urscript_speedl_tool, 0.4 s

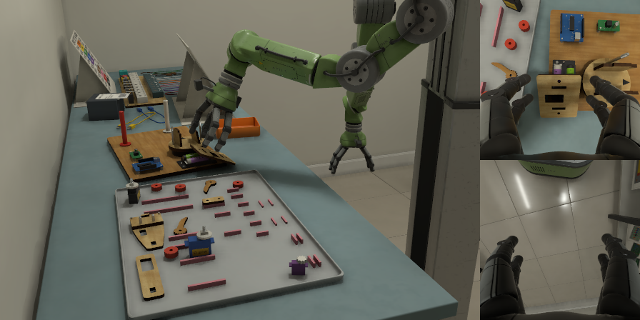R 399 713 1733, 0 100 0, -100 0 -7, 126, tips 18 -74 147, 18 74 147, -18 74 147, -18 -74 147. L -106 409 1235, -44 88 -16, -39 -3 92, 92, tips 18 54 147, 18 -54 147, -18 -54 147, -18 54 147. Base. Camera 1314, -1 36 93, 100 3 0

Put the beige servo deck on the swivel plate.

speedl(in_tool([0.000, 0.000, 0.000, 0.00, 0.00, 0.00]), a=5) # right
rq_move(0) # right
set_thumb([0.000, 0.000, 0.000]) # right
set_index([0.000, 0.000, 0.000]) # right
set_middle([0.000, 0.000, 0.000]) # right
set_ring([0.000, 0.000, 0.000]) # right
speedl(in_tool([-0.022, -0.003, 0.031, -0.01, 0.02, 0.02]), a=5) # left
rq_move(68) # left
set_thumb([0.000, 0.000, 0.000]) # left
set_index([0.000, 0.000, 0.000]) # left
set_middle([0.000, 0.000, 0.000]) # left
set_ring([0.000, 0.000, 0.000]) # left
set_base([0.000, 0.000, 0.000])
